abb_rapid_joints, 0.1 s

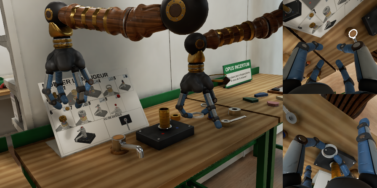R joints 67 22 -126 95 18 -82 -12, 391 -24 91, 0 0 -100, 34 94 0, 45, tips 0 -33 162, 125 0 174, 0 32 163, -126 0 173. L joints 10 13 6 88 -1 -100 74, 617 384 219, 0 0 -100, 0 -100 0, 70, tips 0 45 179, 44 0 179, 0 -44 179, -44 0 179. Torso joints 720. Base. Camera -145 758 427, 72 -66 -24, -69 -72 -7
T_ROB_R: MoveAbsJ [67.2,21.8,-126.2,94.5,17.6,-81.8,-11.7], vmax, fine, tool0;
T_ROB_R: g_MoveTo 45.3;
T_ROB_R: Set_thumb [0.0,-32.7,162.3];
T_ROB_R: Set_index [124.9,-0.1,173.7];
T_ROB_R: Set_middle [0.1,32.2,162.8];
T_ROB_R: Set_ring [-125.9,-0.1,172.8];
T_ROB_L: MoveAbsJ [10.4,12.7,5.6,87.6,-1.3,-100.1,73.9], vmax, fine, tool0;
T_ROB_L: g_MoveTo 69.9;
T_ROB_L: Set_thumb [0.0,45.0,178.9];
T_ROB_L: Set_index [44.4,0.0,178.6];
T_ROB_L: Set_middle [0.0,-44.5,178.6];
T_ROB_L: Set_ring [-44.4,0.0,178.6];
Set_torso [720.5];
Set_base [0.0,0.0,0.0];

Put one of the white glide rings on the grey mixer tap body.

T_ROB_R: MoveAbsJ [62.2,16.6,-116.6,94.5,14.5,-87.1,-15.4], vmax, fine, tool0;
T_ROB_R: g_MoveTo 30.3;
T_ROB_R: Set_thumb [0.0,-28.2,159.9];
T_ROB_R: Set_index [129.7,-0.1,170.6];
T_ROB_R: Set_middle [0.1,25.7,159.1];
T_ROB_R: Set_ring [-124.4,-0.1,173.3];
T_ROB_L: g_MoveTo 69.8;
T_ROB_L: Set_thumb [0.0,45.0,179.6];
T_ROB_L: Set_index [45.1,0.0,179.3];
T_ROB_L: Set_middle [0.0,-45.1,179.3];
T_ROB_L: Set_ring [-45.1,0.0,179.3];
